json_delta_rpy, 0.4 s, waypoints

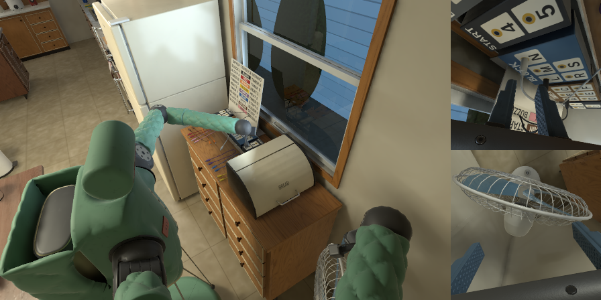R 621 -395 429, 0 0 -100, 0 100 0, 110. L 677 578 121, 33 60 -73, -86 51 3, 24. Base. Camera 279 -584 1142, 15 72 -68, 95 -29 -9

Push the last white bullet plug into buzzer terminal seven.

{"right": {"position": {"x": 0.1, "y": 0.4, "z": -0.1}}, "left": {"position": {"x": -40.9, "y": 16.4, "z": 38.9}, "rotation": {"roll": -15.0, "pitch": 10.4, "yaw": -5.2}}}
